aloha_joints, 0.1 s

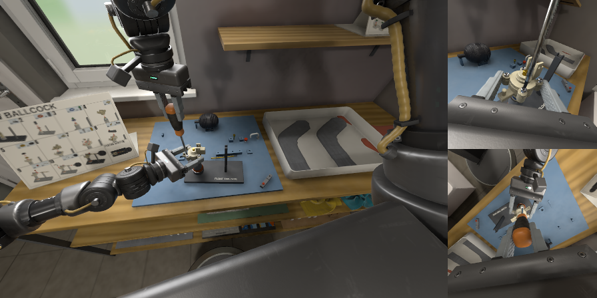R joints 145 -8 -128 90 -42 55 -132, 476 16 1156, -1 -1 -100, 56 83 -1, 28. L joints 60 39 -90 124 2 -26 -117, 488 -10 966, 46 -86 -22, -88 -47 0, 72. Torso joints 706. Base. Head -16 50. Camera 124 -21 1399, 62 -18 -76, -28 -96 0
[1.049, 0.684, -1.564, 2.172, 0.035, -0.452, -2.038, 0.65, 2.536, -0.139, -2.228, 1.574, -0.725, 0.957, -2.310, 0.26, 0.706, 0.000, 0.000, 0.000, -0.280, 0.865]

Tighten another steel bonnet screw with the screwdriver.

[1.050, 0.684, -1.565, 2.171, 0.033, -0.455, -2.038, 0.56, 2.536, -0.139, -2.228, 1.574, -0.724, 0.956, -2.310, 0.00, 0.706, 0.000, 0.000, 0.000, -0.279, 0.865]
